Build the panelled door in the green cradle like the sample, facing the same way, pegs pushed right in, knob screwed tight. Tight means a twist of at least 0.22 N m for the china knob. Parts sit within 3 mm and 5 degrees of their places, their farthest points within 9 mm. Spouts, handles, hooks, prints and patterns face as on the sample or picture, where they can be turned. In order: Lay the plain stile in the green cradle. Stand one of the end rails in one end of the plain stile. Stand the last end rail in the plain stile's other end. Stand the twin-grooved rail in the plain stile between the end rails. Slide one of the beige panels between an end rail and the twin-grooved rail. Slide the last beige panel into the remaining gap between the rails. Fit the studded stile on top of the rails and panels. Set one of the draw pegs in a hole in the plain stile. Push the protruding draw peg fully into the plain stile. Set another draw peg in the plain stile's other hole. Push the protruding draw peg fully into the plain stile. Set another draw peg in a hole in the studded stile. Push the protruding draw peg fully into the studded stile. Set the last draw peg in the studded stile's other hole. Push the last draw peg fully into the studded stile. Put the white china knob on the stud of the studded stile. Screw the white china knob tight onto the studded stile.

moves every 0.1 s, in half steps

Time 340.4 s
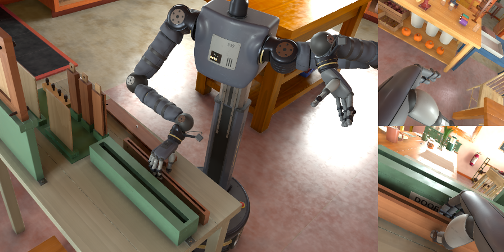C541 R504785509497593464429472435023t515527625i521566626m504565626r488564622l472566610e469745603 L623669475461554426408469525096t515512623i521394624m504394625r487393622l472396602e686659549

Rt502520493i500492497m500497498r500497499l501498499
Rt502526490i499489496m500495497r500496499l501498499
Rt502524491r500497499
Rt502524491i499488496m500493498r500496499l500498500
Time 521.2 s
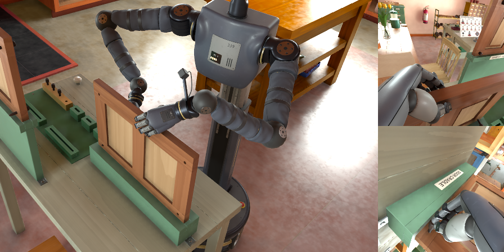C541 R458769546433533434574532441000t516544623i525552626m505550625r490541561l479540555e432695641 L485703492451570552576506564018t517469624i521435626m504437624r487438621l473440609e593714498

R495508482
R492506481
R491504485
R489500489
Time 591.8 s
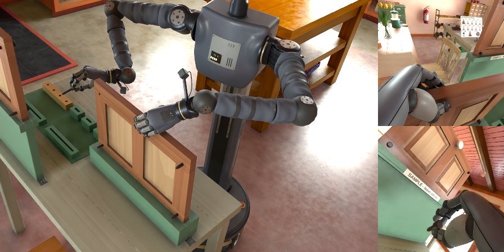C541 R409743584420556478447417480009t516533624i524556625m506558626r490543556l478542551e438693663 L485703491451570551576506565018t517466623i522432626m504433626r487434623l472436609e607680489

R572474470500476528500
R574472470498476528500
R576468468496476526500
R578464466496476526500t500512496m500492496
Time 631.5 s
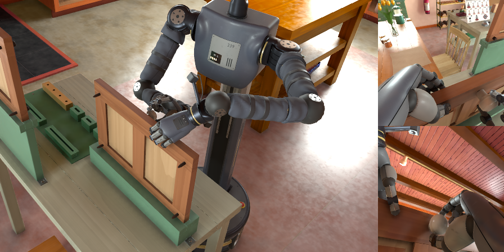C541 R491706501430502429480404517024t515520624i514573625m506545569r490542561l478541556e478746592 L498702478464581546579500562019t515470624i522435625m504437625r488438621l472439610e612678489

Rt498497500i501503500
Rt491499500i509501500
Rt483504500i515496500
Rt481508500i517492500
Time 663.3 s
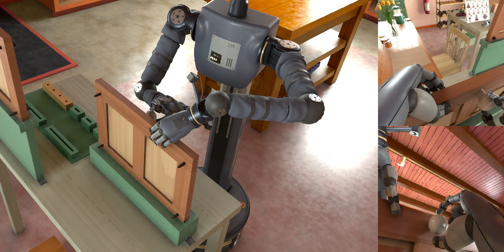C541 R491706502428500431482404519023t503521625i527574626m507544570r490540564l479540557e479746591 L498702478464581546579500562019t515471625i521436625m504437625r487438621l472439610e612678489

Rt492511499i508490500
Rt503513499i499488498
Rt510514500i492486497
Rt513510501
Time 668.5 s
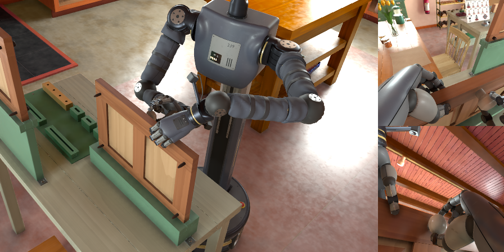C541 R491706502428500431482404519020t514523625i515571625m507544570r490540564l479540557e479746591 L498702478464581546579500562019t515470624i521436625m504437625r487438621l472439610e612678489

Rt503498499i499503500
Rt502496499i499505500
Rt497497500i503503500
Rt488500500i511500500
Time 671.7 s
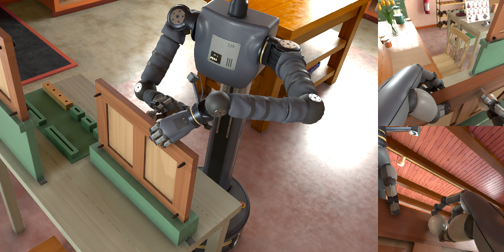C541 R491706502428500431482404519009t498530625i533564626m507544570r490540564l479540557e479746591 L498702478464581546579500562019t515470624i521436625m504437625r487438621l472439610e612678489

Rt514509498i491491496 Lr501503499
Rt515510497i490490496
Rt516511497i490490496
Rt517512497i491489497
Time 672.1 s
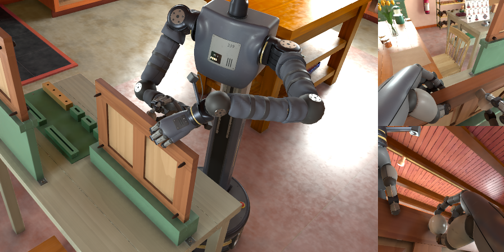C541 R491706501428500431482403519015t502526624i526568626m507544570r490540564l479540557e479746591 L498702478464581546579500562019t515471624i521436625m504437625r488438621l472439610e612678489

R500500502500500500500t516514497i492488497
Rt515515497
R500500500t509513497i497488497
Rt508505499i498495499
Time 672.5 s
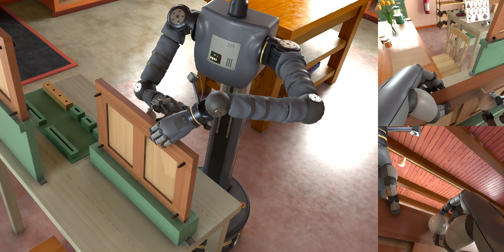C541 R491706501428500431482403518019t508524625i516571626m507544570r490540564l479540557e479746591 L498702478464581546579500562019t515471624i521436625m504437625r488438621l472439610e612678489

Rt509497500i498504500
Rt509495500i498505500
hold
Rt500498500i500502500
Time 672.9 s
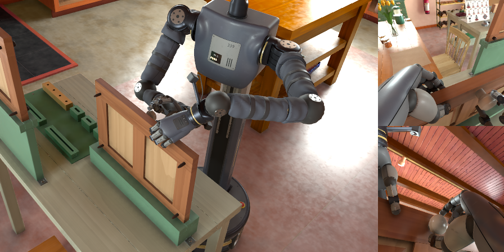C541 R491706501428500431482403519026t517519624i514575625m507544570r490540564l479540557e479746591 L498702478464581546579500562019t515470624i521436625m504437625r488438621l472439610e612678489

Ri501501500
Rt498500500
Rt501500500m500500501
Rt500499500i501499500m500500504r500500502l500499501
Rl500500502
Rt499504500i500495500r500500502l500499502
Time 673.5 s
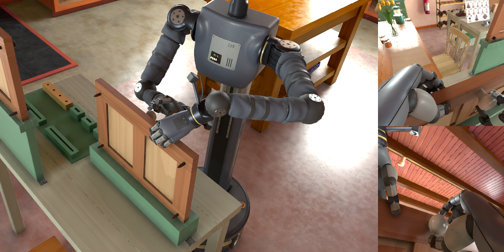C541 R491706501428500431482403519027t516518624i515575626m507544574r490540565l479540558e479746591 L498702478464581546579500562019t515470624i521436625m504437625r488438621l472439610e612678489

Rt499505500i500495500
Rt500505500i500495500
Rt500501500i500499500
Rt501513497i502486497m500500499r500500499l500500499
Rt502526492i503473491m500500497r500500497l500500498
Rt503536486i505464485l501500497
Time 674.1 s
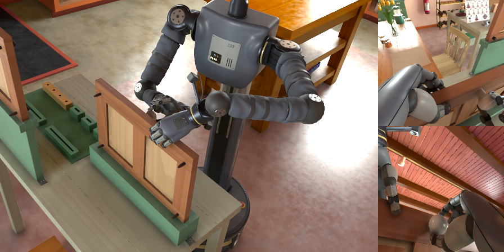C541 R491706501428500431482403519020t515523624i515571625m507544573r490540565l478539558e479746591 L498702478464581546579500562019t515471624i521436625m504437625r488438621l472439610e612678489

Rt504535487m500500497r500500497
Rt504535487i506464486m500500497r500500497l501501498
Rm500500497r500500497l501501498
Rm500500497r500500497l500500498
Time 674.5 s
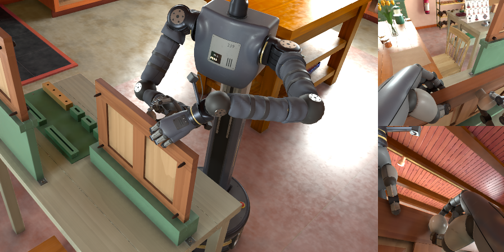C541 R491706501428500431482403519019t515524624i514570625m507544568r490540561l479540555e479746591 L498702478464581546579500562019t515471624i521436625m504437625r488438621l472439610e612678489

Rm500500497r500500497l500500498
R500500502493500492500
R500500502485500487500m500500497r500501498l500501498 Lt503479493i499512497r500503499
R500500502483500483500
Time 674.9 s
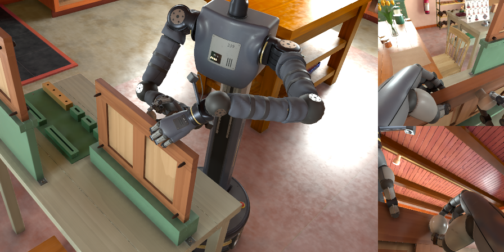C541 R491706501428500431477406525019t512524624i514570625m507544565r490541558l479540552e481746590 L498702478464581546579500562019t515471624i521436625m504437625r488438621l472439610e612678489

R498500502483500483500
R498500502489500489500t508536486m500501498r499501499l500501499
hold
Rt511536486r500501499
hold
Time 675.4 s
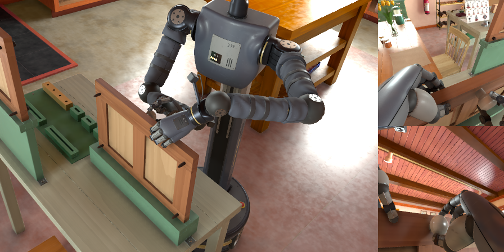C541 R491706501428500430471409530019t510524624i515570625m507545562r490542557l478542551e483747589 L498702478464581546579500562019t515471624i521436625m504437625r488438621l472439610e612678489

R498502504498500496500
R498500504494500494500t512536486i506465486r499501499
R498500502491500491500
R498502502489502489500
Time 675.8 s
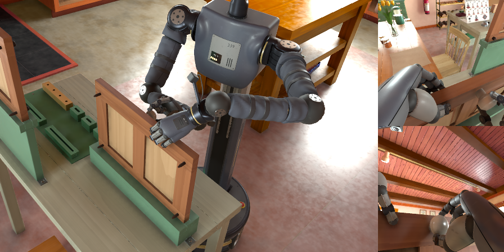C541 R491706501428500430468411533019t509524624i515570625m507545562r490542556l478542551e484747588 L498702478464581546579500562019t515471625i521436625m504437625r488438621l472439610e612678489

R498502504489502487500t514536486
hold
R496502502496500494500
Rt517536486
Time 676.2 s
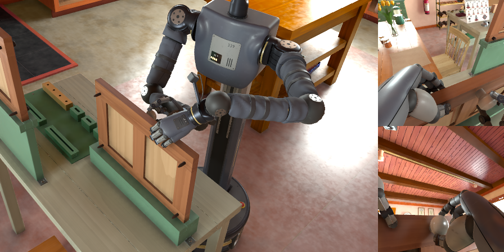C541 R492706501428500430465414536019t508524624i515570625m507545562r489543556l478542551e486747587 L498702478464581546579500562019t516471625i521436625m504437625r488438621l472439610e612678489

hold
R500500500500500500500t518537485i505466486
hold
hold
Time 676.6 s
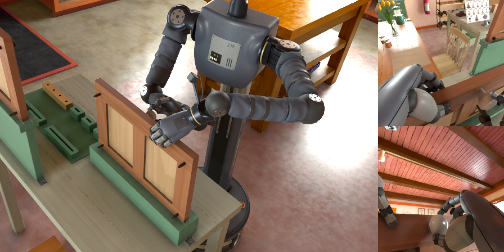C541 R491706501428500431466413536019t510524624i519571626m507545562r489543556l478542551e486747588 L498702478464581546579500562019t515471624i521436625m504437625r488438621l472439610e612678489

Rt517536486i503464485
hold
hold
R498500502t518537485i506466487
hold
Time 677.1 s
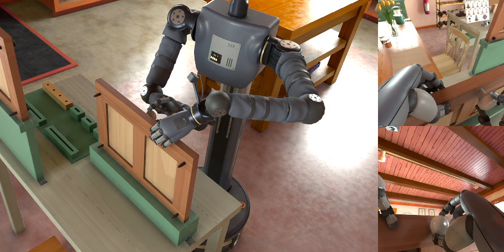C541 R492705501428500430466413535019t511523624i514570625m507545562r489543556l478542551e486747588 L498702478464581546579500562019t515471624i521436625m504437625r488438621l472439610e612678489

R500500500500500500500
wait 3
Rt514529491i504474492 Lt501484495i500509497m501504499r500502499
Rt505510498i501491498 Lt500494499i500503500m500501500r500501500
Rt500499500i500501500 Lt500501500i500499500m500499500r500499500l500499500
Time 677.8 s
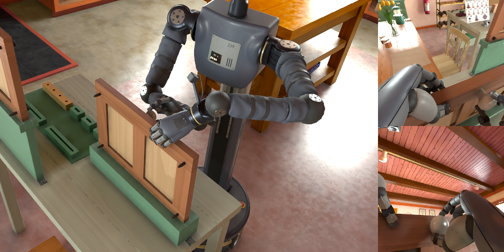C541 R492705501428500430467412534020t512523624i514571625m507545562r489543556l478542551e485747588 L498702478464581546579500562020t515471625i521436625m504436625r488438621l472439610e612678489

Rt500498500i500502500 Lt500502500i500498500m500498500r500498500l500497500
R498500502t500497500i500503500 Lt500503500i500497500m500497500r500496500l500496500
Rt500496500i500504500 Lt500503500i500496500m500496500r500495500l500495500
Rt501489500i500512500m500499505r500500503l500499501 Lt500511500i500489500m500489500r500488500l500488500
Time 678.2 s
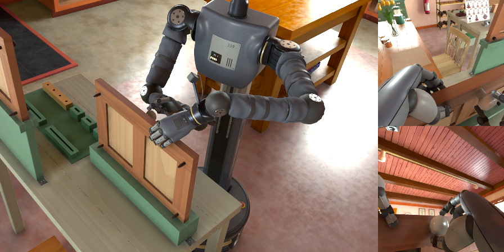C541 R492705501428500430466413535025t512520624i514575625m507545562r489543556l478542551e486747588 L498702478464581546579500562027t515475625i521432626m504433625r488434621l472435610e612678489

Rt502488500m500498507r500499504l501498505 Lt500516500i500484500m500483500r500487501l501481500
Rt502492500i500506500m500499508r500498507l500499504 Lr500486501l500482499
Rt502497500m500500506r500499504l500499503 Lr500490500
Rt501500500m500500505r500501503l500500502
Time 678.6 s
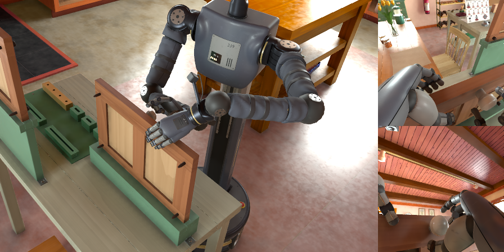C541 R492705501428500430466413535040t514509624i514584625m507543570r490541562l478540555e486747588 L498702478464581546579500562057t515489625i521417626m504417625r488419622l472416609e612677489

Ri501500500r500500502
Rr500500502l501500502
R498502502498500496500
R498502504496502494500r500500502l500500502
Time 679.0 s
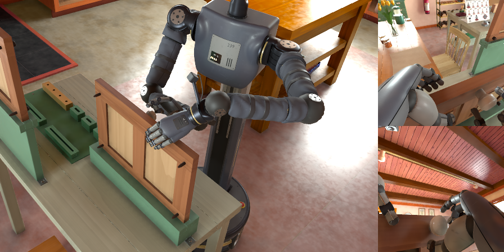C541 R491706501428500430465413536040t515509624i515584625m507543574r490541565l478540558e486747588 L498702478464581546579500562059t515491625i521416626m504416625r487415622l472414609e612677489

R505502510l500500502
R513500513r500499501 L500498500
R520498521 L500492500
R524498530500498502500 L500482502
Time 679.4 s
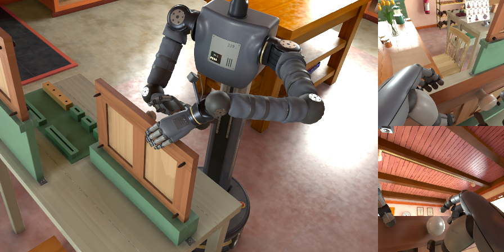C541 R494706504428500431464414537040t515509624i515584625m507543574r490540566l478539560e488748588 L498702478464581546579500562059t515491625i521416626m504416625r487415621l472414609e612677489

R526498546 L504470502
R523498560 L508462503
R516500577 L523458506
R511500587500500502500e480516550 L541458511
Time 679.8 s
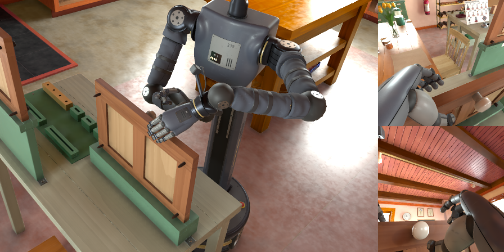C541 R498706516429500430465414536040t515509624i515584625m507543574r490540566l478540560e487752596 L500694479464581546579500562059t515491625i521416626m504416625r487415621l472414609e613674489

R505498590e476512552 L565462515
R502498584 L582468520
R501500568e498516554 L586472522500500500500
R502500548e512520549 L582478520
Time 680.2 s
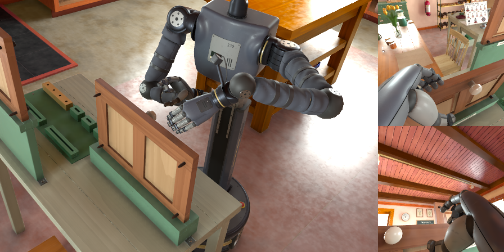C541 R499705533429499430465414536040t515509624i515584625m507543574r490540566l478540560e483755607 L516687482464582545578500562059t515491625i521416626m504416625r487415621l472414609e628673491

R500500526e512514531 L565484515
L547488510
L522492504
hold
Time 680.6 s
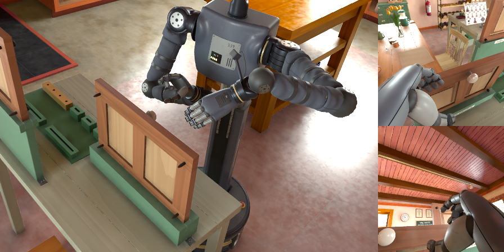C541 R499705537429499430465414536040t515509624i515584625m507543574r490540566l478540560e485756611 L526684485464582545578500562059t515491625i521416626m504416625r487415621l472414609e637673494

hold
hold
L500500502
hold
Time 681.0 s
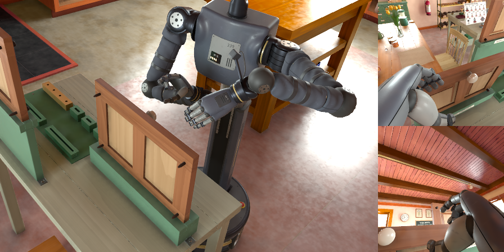C541 R499705537428499430465414537040t515509624i515584625m507543574r490540566l478540560e485756611 L526684485464582545579500562059t515491625i521416626m504416625r487415621l472414609e637673494

hold
hold
hold
hold
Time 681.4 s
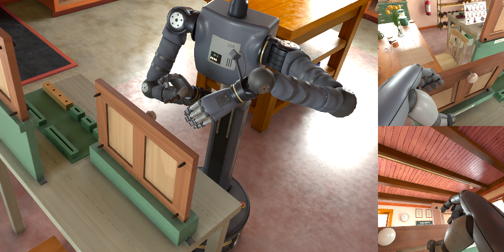C541 R499705537428499430465414537040t515509624i515584625m507543574r490540566l478540560e485756611 L526685485464582546579500562059t515491625i521416626m504416625r487415621l472414609e637673494

hold
hold
hold
hold
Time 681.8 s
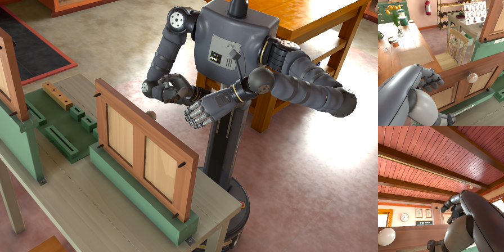C541 R499705537428499430465414537040t515509624i515584625m507543574r490540566l478540560e485756611 L526685485464582546579500562059t515491625i521416626m504416625r487415621l472414609e637673494

done
